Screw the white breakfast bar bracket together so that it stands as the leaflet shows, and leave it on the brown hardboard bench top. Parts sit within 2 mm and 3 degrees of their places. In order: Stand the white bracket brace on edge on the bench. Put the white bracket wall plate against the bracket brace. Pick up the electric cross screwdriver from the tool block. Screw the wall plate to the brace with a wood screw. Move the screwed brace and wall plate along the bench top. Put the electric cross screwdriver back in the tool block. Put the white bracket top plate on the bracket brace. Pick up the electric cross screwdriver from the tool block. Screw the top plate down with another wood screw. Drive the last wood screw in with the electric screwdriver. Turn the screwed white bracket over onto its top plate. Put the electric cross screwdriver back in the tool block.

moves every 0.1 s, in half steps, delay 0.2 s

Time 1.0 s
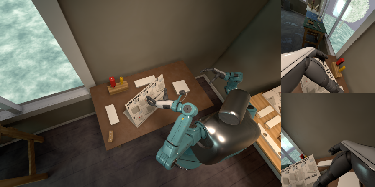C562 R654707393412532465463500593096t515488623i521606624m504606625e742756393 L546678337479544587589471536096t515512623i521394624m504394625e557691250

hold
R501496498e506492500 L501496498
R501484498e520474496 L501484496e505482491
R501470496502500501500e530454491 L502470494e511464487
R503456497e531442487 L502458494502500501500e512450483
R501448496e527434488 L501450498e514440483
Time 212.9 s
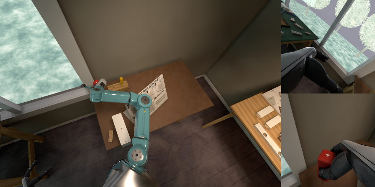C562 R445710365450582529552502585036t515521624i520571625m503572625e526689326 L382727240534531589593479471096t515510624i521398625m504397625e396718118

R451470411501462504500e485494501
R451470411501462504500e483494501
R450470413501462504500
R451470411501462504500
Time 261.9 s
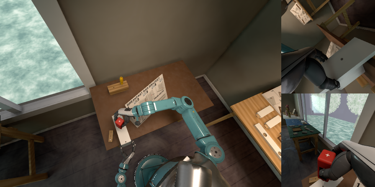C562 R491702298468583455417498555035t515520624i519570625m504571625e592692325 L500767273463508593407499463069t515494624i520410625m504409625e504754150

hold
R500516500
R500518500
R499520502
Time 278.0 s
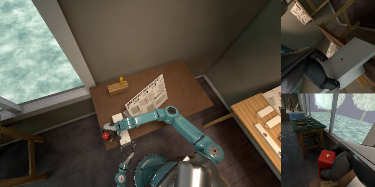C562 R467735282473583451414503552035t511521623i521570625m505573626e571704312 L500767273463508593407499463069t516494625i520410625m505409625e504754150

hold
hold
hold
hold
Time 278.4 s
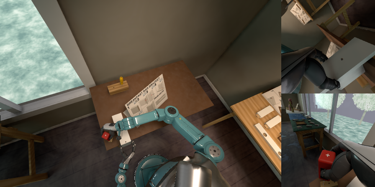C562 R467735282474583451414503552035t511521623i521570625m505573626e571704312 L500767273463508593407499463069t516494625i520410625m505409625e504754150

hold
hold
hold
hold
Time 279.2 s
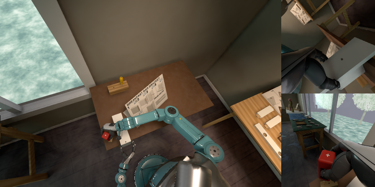C562 R467735282474583451414503552035t511521623i521570625m505573626e571704312 L500767273463508593407499463069t516494625i520410625m505409625e504754150

hold
hold
hold
Lt503453488i500534496m499519498
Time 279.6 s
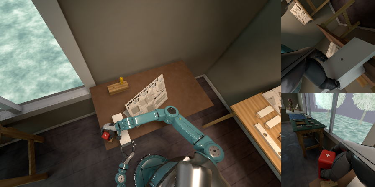C562 R467735282474583451414503552035t511521623i521570625m505573626e571704312 L500767273463508593407499463069t516494625i520410625m505409625e504754150

hold
hold
R499504502
R499500502 L499500502
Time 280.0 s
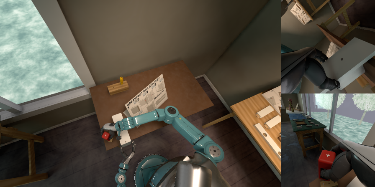C562 R467735282474583451414503552035t511521623i521570625m505573626e571704312 L500767273463508593407499463069t515494624i521410625m504409625e504754150

R500496500
R500494500
hold
hold
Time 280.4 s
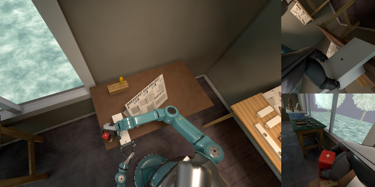C562 R467734282474584452414503552035t509521623i521570625m505573626e571704312 L500767274463508593407499463069t515494624i521410625m504410625e504754150

hold
hold
R501498498
R501498496
hold
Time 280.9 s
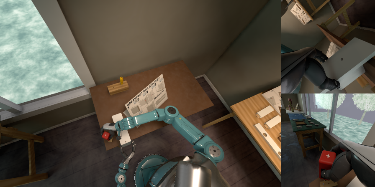C562 R467734282474583452414503552035t508521623i521570625m505573626e571703312 L500767274463508593407499463069t515494624i521410625m504410625e504754150

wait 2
R502498501
R503500499
R503502499
R502504501
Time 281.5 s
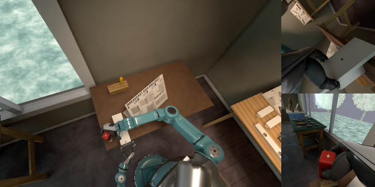C562 R467734282474583452414503552035t508521623i521570625m505573626e572704312 L500767274463508593407499463069t515494624i521410625m504409625e504754150

R501504503
R499504502
hold
hold
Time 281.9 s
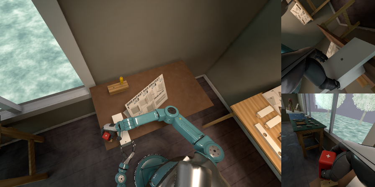C562 R468735282473583452414503552035t509521623i521570625m505573626e572704312 L500767274463508593407499463069t515494624i521410625m504410625e504754150

hold
R502504501
R500506500
R500506500
R500508500t509543482i499472489
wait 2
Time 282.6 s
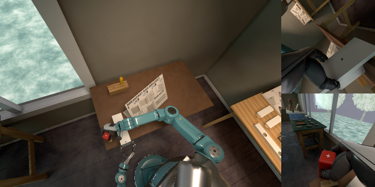C562 R468735282473583452414503552035t509521623i521570625m505573626e572704312 L500767274463508593407499463069t515494624i521410625m504410625e504754150

hold
hold
hold
hold
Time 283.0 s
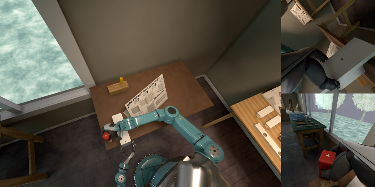C562 R468735282473583452414502552035t509521623i519570625m504573626e572704312 L500767274463508593407499463069t515494624i521410625m504410625e504754150

hold
hold
hold
hold
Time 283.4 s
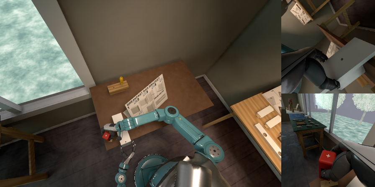C562 R468735282473583452414502552035t510521623i519570625m504573626e572704312 L500767274463508593407499463069t515494624i521410625m504410625e504754150

hold
hold
hold
hold
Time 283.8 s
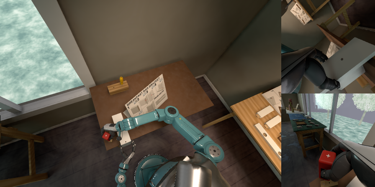C562 R468735282473583452414503552035t510521623i519570625m504573626e572704312 L500767274463508593407499463069t515494624i521410625m504410625e504754150

Lt502453488m501518497
hold
hold
hold
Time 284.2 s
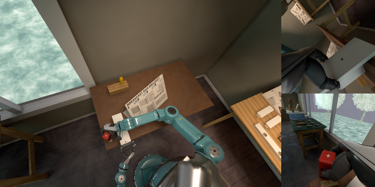C562 R468735282473583452414503552035t510521623i519570625m504573626e572704312 L500767274463508593407499463069t515494624i521410625m504409625e504754150

hold
hold
hold
hold
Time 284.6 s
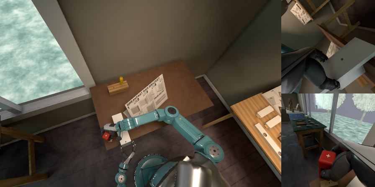C562 R468735282473583452414503552035t510521623i519570625m504573626e572704312 L500767274463508593407500463069t515494624i521410625m505410625e504754150

hold
hold
hold
hold
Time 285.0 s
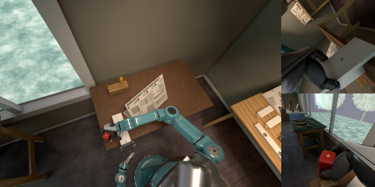C562 R468735282473583452414503552035t510521623i519570625m504573626e572704312 L500767274463508593407500463069t515494624i521410625m505410625e504754150

hold
hold
hold
hold
